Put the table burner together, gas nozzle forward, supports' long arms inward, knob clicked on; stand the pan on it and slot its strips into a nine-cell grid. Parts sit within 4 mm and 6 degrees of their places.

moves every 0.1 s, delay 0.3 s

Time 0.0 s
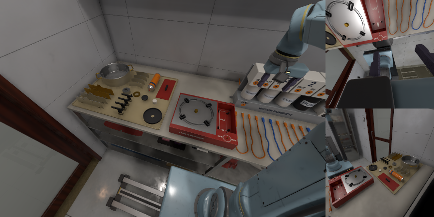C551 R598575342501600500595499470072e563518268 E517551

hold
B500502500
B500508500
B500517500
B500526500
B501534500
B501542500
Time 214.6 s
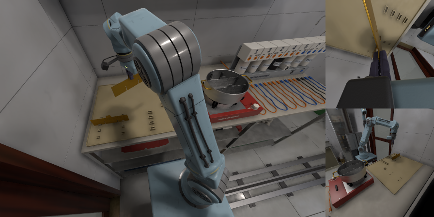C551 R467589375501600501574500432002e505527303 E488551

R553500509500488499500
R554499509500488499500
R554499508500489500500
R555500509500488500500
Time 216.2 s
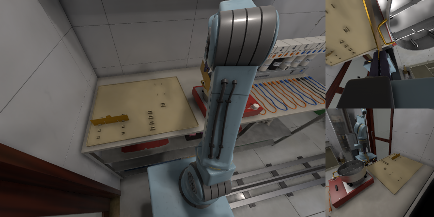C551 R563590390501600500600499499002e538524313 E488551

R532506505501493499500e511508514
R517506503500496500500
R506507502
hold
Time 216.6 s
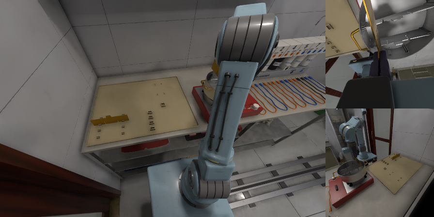C551 R585591393501600500599499516002e546528321 E488551

hold
hold
hold
hold
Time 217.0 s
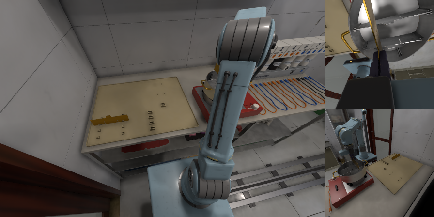C551 R590593394501600500598499520002e548530324 E488551

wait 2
R501504500501500499500
R501508500
R500509500501500500500
R498509500
R496508499
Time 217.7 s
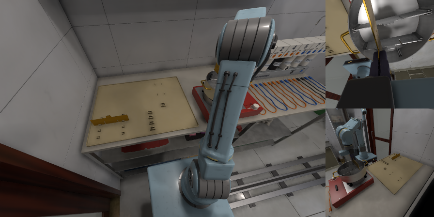C551 R590595394501600501598498520002e548530324 E488551

R495509499
R496510499
R499512499
R500517500
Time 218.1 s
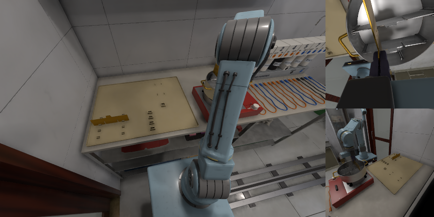C551 R589599393501600501598499520002e547530324 E488551

R500522500
R500524500
R500522500
R500518500
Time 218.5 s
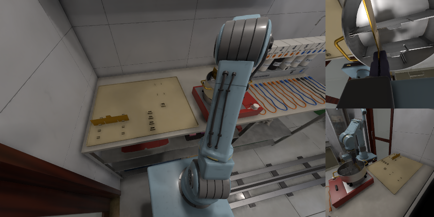C551 R588605393501600501598499520002e547530325 E488551

R500515500
R500507500
hold
hold
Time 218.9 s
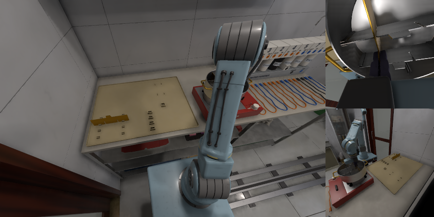C551 R588614393501600501598499520002e547532328 E488551

R500501500500500500510
R500501500500500500508
hold
hold
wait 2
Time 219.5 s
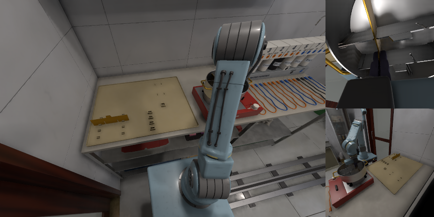C551 R588615393501600501598499520002e547533328 E488551

R499499499
R497497499
R496489499
R497477500
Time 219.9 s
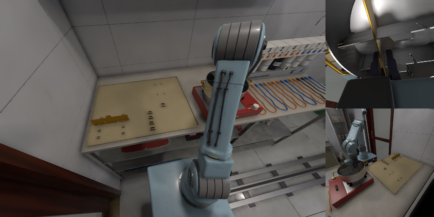C551 R588616393501600501598499520014e547533328 E488551

R494474499500499500503
R485482496500497500500
R472491493500493500500
R459495490500490500500
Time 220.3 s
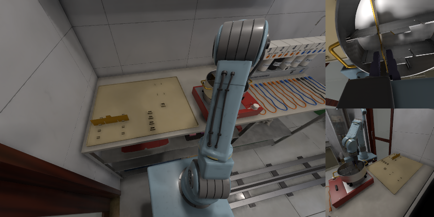C551 R587609393501600502598498520014e547531326 E488551

R451497488499488500500
R449498488499487500500
R449499488500487500500
R449499487500487500500
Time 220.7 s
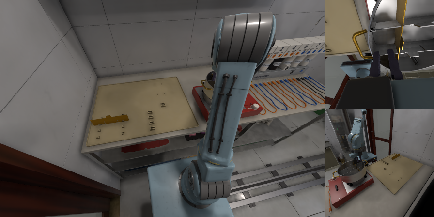C551 R573605390501600502595498531017e542527319 E488551

R449500487500487500500
R449500488499487500500
R448500488499487500500
R449500488500488500500
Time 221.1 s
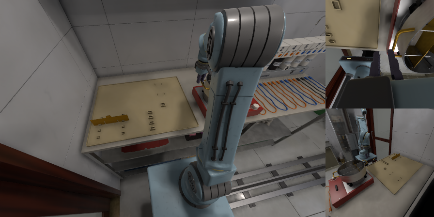C551 R550604384501600502587498549017e537523310 E488551

R449500487500487500500
R450500487500487500500
R448501488499487500500
R449500488499487500500e484501497
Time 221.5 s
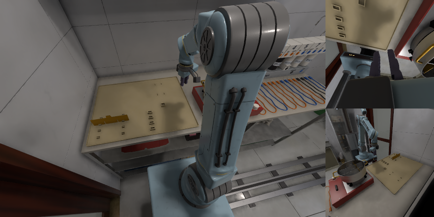C551 R528604379501600502576498565017e532521304 E488551

R449500488500487500500
R449500487500488501500
R449500488500488501500
R448500488500487500500
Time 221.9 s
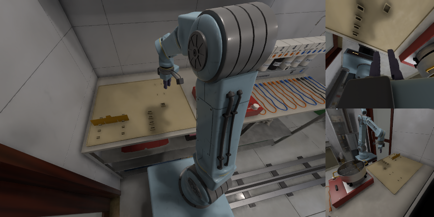C551 R505604374501600501561498579017e527521302 E488551

R448500487500487500500
R449500488500487500500
R449500488500487500500
R449501488500487500500
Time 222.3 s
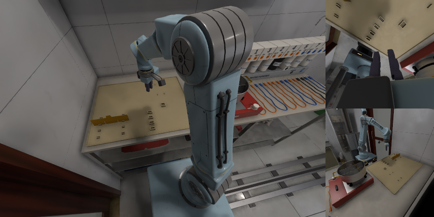C551 R482604369501600501545498589017e520522302 E488551

R449502488499487500500
R449505488499487500500
R450510488500488501500
R451515488500488501500
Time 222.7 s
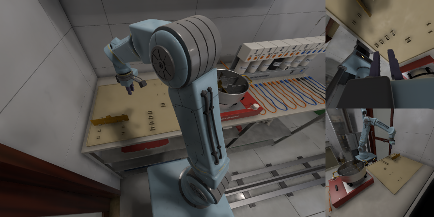C551 R460605364501600501527499596017e511525304 E488551

R454522489500487500500
R459530490500487500500
R467538492500487501500
R476545495500487501500e475521508
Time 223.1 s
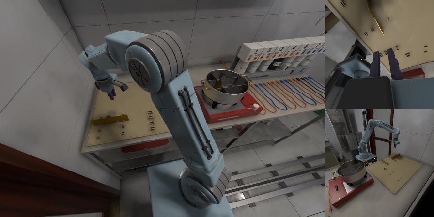C551 R438610359501600501508499600017e499532309 E488551

R484545497500489500500e479519508
R492538498500491500500
R498527500500494501500
R500515500
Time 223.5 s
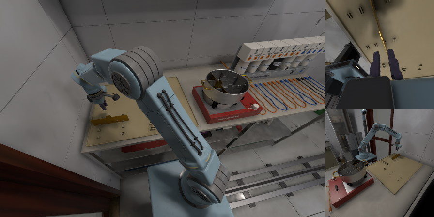C551 R425627356501600500488500599017e487541313 E488551

R500506500501499500500
hold
R500501500500500500500
hold
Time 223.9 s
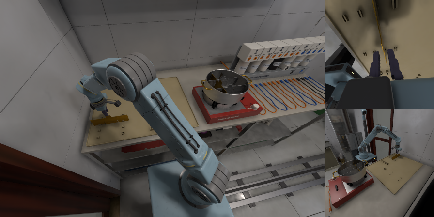C551 R423637355500600500481500598017e483546316 E488551

hold
hold
R500507501
R499514502499501500500
R499516502
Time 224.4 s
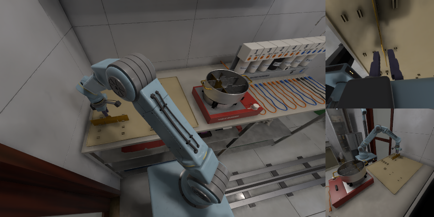C551 R423638355500600501480499598017e483546316 E488551

R500514501
R500513501
R500512502
R500508502
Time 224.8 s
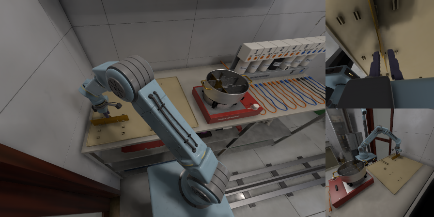C551 R423643356500600500481500598017e481548318 E488551

R500504501
R499502500
hold
R500500500
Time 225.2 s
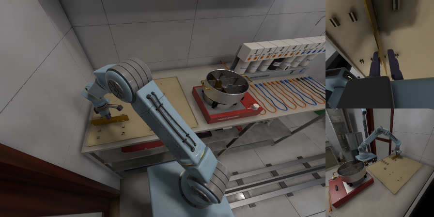C551 R423647357500600500481500598017e480551319 E488551

R500500500500500500483
hold
R500500500
hold
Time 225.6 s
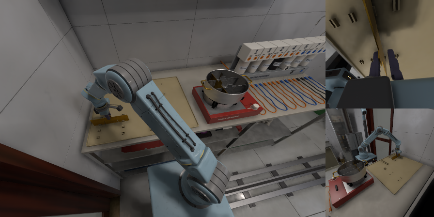C551 R423648357500600500481500598017e480551319 E488551

hold
hold
hold
hold
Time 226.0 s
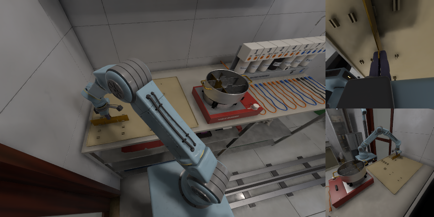C551 R423648357500600500481500598002e480551319 E488551

R500491500
R500482500
R501474500500502500500
R501469500500505500500
R503459500500508500500
R505451501500509500500
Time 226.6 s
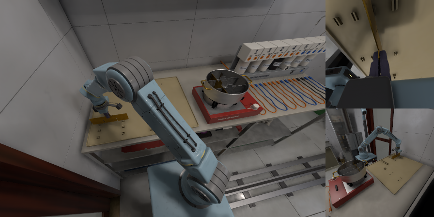C551 R423643357500600500481500598002e481549319 E488551

R508448502500510500500
R512449503500511500500
R518451504500511500500
R523453505500511500500
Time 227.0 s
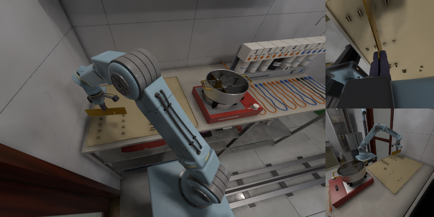C551 R425624357500600500494500600002e486543314 E488551

R529457507500510500500
R535463508500510499500
R541471509500511499500
R545478510500511500500
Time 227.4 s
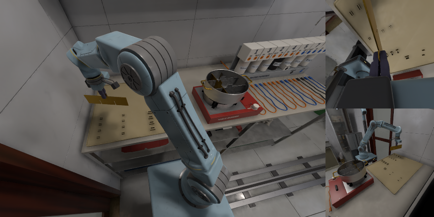C551 R433603359500600500510500599002e495535309 E488551

R549486511499510500500
R551492512499510500500
R551496512500511500500
R551498512500511499500
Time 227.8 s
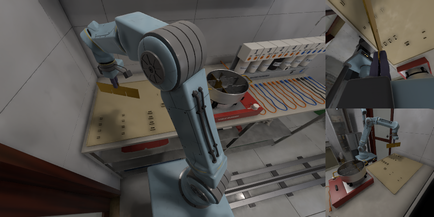C551 R452591363500600501526499596002e506527305 E488551

R551500512500510499500
R551501512500510500500
R551499512500511500500
R551499512501511500500
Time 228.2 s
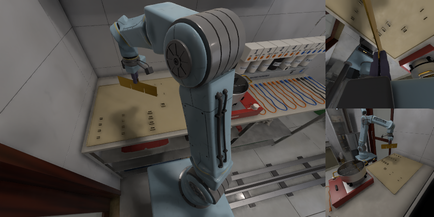C551 R474590368501600500541500591002e517523301 E488551

R551500512500510499500
R551499512500511499500
R550500512500511500500
R551500512500510500500
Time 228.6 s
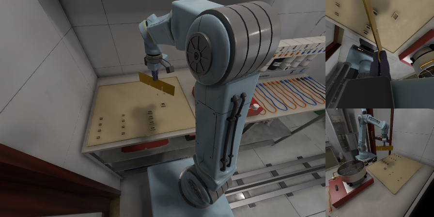C551 R497590373500600500556500583002e526520299 E488551

R552500512500511500500
R551500512500511500500e506501505
R552499512501511500500
R551499512501510499500
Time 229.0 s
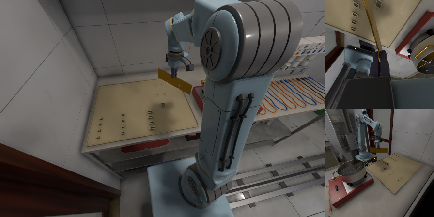C551 R520590378501600500568500573002e531519299 E488551

R552500512500510499500
R551500512500511500500
R551500512500511500500
R551499512500511500500
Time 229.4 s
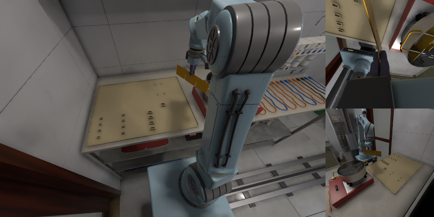C551 R543590383501600500579499561002e534520302 E488551

R551500513500510500500
R551500512501510499500
R551500512501511499500
R551500512500511500500
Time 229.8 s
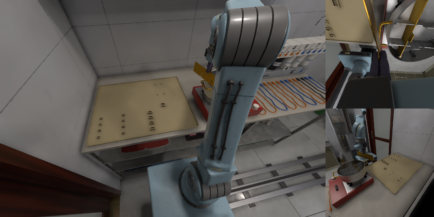C551 R565589388501600500588500547002e539523310 E488551

R551502513500511500500
R550503512500510500500
R542505509501509500500
R532507507501507500500e513514518
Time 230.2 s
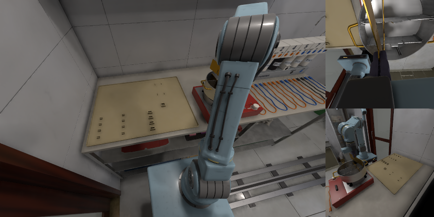C551 R588590393501600500595499532002e546528321 E488551

R517506504e506509511
R505505502500501499500
R501503500
hold
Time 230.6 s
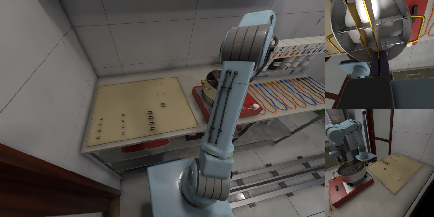C551 R605592396501600500598499520002e554535330 E488551

hold
hold
hold
hold
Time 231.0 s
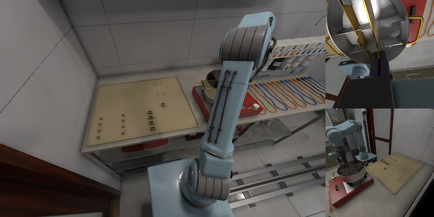C551 R605594397502600501598498520002e555536331 E488551

hold
R499503500499500501500
R499506499
R501508500
R502508500
R504509501500501500500
R505510501
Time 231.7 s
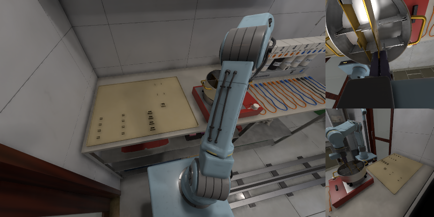C551 R605595396501600500598499520002e555536332 E488551

R503511500
R501513500
R500516500
R500521500
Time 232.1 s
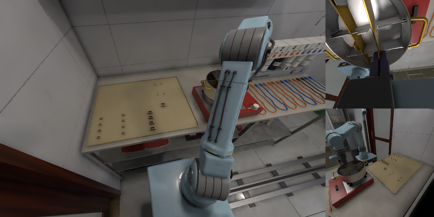C551 R607600397501600500598499519002e556537333 E488551

R500524500
R500523500
R500519500
R500514500
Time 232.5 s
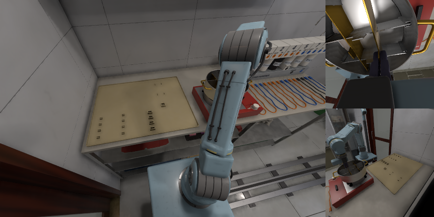C551 R607608397501600500598499519002e556538334 E488551

R500507500
R500502500
hold
hold
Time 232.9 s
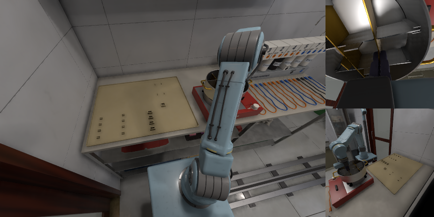C551 R607615397501600500598499519002e556540336 E488551

R500501500500500500510
R500501500500500500508
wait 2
R498498500
R496497499
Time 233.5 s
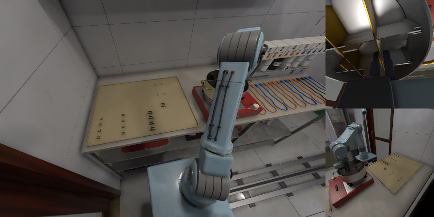C551 R607615397501600500598499519014e556540337 E488551

R496491499
R498483499
R495473499500500500540
R488462497500500500540
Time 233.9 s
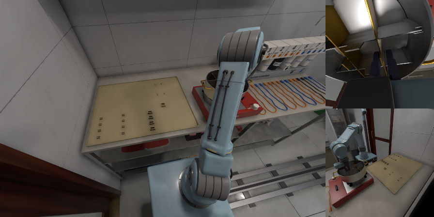C551 R606615397501600500598499519014e556539336 E488551

R475461492500500500540
R461472487500500500540
R451486485500500500537
R448494484
